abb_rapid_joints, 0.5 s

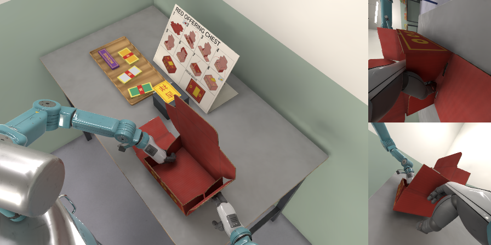R joints 36 40 -29 83 110 -61 -58, 508 -169 106, 0 56 -83, 43 75 51, 64, tips 15 7 124, 21 86 126, 4 86 125. L joints 51 43 -69 95 57 -27 -55, 546 130 21, 64 -1 -77, 0 100 -1, 0, tips 15 -42 123, 17 -55 124, 4 -53 124. Torso joints 294. Base. Camera 207 -404 1173, 35 45 -83, 78 -62 -1
T_ROB_R: MoveAbsJ [36.3,39.9,-29.0,83.1,110.3,-61.0,-58.2], vmax, fine, tool0;
T_ROB_R: g_MoveTo 64.2;
T_ROB_R: Set_thumb [15.0,6.8,124.1];
T_ROB_R: Set_index [21.5,85.6,125.6];
T_ROB_R: Set_middle [4.3,86.5,125.3];
T_ROB_L: MoveAbsJ [50.5,42.9,-69.1,95.5,56.6,-27.4,-55.4], vmax, fine, tool0;
T_ROB_L: g_MoveTo 0.0;
T_ROB_L: Set_thumb [14.5,-42.2,122.5];
T_ROB_L: Set_index [16.6,-54.6,123.8];
T_ROB_L: Set_middle [4.0,-53.0,123.6];
Set_torso [293.6];
Set_base [0.0,0.0,0.0];

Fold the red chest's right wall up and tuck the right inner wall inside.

T_ROB_R: MoveAbsJ [49.1,29.8,-36.6,71.9,104.2,-71.7,-71.4], vmax, fine, tool0;
T_ROB_R: g_MoveTo 61.3;
T_ROB_R: Set_thumb [14.9,8.2,124.1];
T_ROB_R: Set_index [21.2,84.7,125.5];
T_ROB_R: Set_middle [4.6,85.2,125.3];
T_ROB_L: MoveAbsJ [50.6,42.5,-69.9,94.0,57.7,-26.9,-56.6], vmax, fine, tool0;
T_ROB_L: Set_thumb [17.9,-66.0,110.7];
T_ROB_L: Set_index [19.6,-38.4,117.2];
T_ROB_L: Set_middle [5.0,-47.2,120.4];
Set_base [0.2,0.1,0.0];
